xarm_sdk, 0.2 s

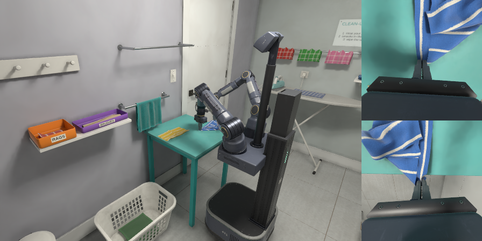R 501 -276 41, 0 0 -100, 99 11 0, 2. L 505 -64 14, 0 0 -100, -100 6 0, 2. Base. Camera -467 1231 796, 62 -67 -40, -73 -68 1
right.set_servo_cartesian([501.4, -275.8, 41.4, 179.9, 0.0, 96.4])
right.set_gripper_position(16)
left.set_servo_cartesian([505.4, -63.6, 13.6, -179.9, 0.0, -93.5])
left.set_gripper_position(14)
base.move(0.0, 0.0, 0.0)

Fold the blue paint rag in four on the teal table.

right.set_servo_cartesian([501.5, -275.7, 41.4, 179.9, 0.0, 96.4])
right.set_gripper_position(27)
left.set_servo_cartesian([505.8, -63.1, 11.9, -180.0, 0.2, -93.6])
left.set_gripper_position(0)
base.move(-0.1, 0.1, 0.0)
